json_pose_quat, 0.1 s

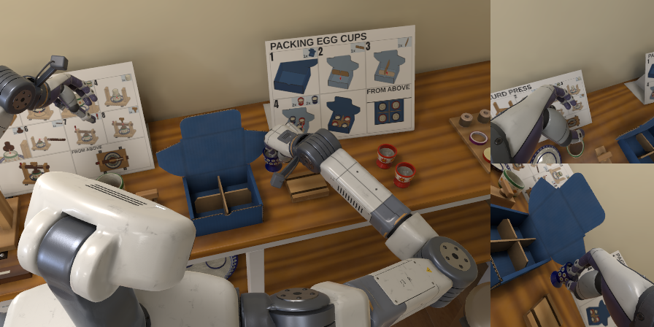R 623 -258 150, 35 -6 -94, 75 62 24, 0, tips 14 40 123, 21 53 125, 7 54 125, -10 41 57, -22 41 52. L 657 169 314, 9 -49 -87, -98 -18 0, 50, tips 15 -14 125, 24 -79 126, 6 -79 125, -10 -40 66, -22 -40 60. Base. Camera -213 -158 1065, 67 -1 -74, -6 -100 -3
{"right": {"position": [0.623, -0.258, 0.150], "rotation": [0.172, 0.434, 0.883, 0.053], "gripper": 0.000, "thumb": [0.014, 0.040, 0.123], "index": [0.021, 0.053, 0.125], "middle": [0.007, 0.054, 0.125], "ring": [-0.010, 0.041, 0.057], "little": [-0.022, 0.041, 0.052]}, "left": {"position": [0.657, 0.169, 0.314], "rotation": [0.165, 0.742, -0.619, 0.197], "gripper": 0.050, "thumb": [0.015, -0.014, 0.125], "index": [0.024, -0.079, 0.126], "middle": [0.006, -0.079, 0.125], "ring": [-0.010, -0.040, 0.066], "little": [-0.022, -0.040, 0.060]}, "base": [0.000, 0.000, 0.000]}

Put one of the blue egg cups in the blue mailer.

{"right": {"position": [0.611, -0.192, 0.149], "rotation": [0.162, 0.320, 0.930, 0.078], "gripper": 0.001, "thumb": [0.018, 0.063, 0.113], "index": [0.020, 0.040, 0.119], "middle": [0.005, 0.042, 0.118], "ring": [-0.010, 0.042, 0.056], "little": [-0.021, 0.041, 0.052]}, "left": {"thumb": [0.015, -0.014, 0.124], "index": [0.024, -0.078, 0.125], "ring": [-0.010, -0.040, 0.067], "little": [-0.021, -0.039, 0.060]}}
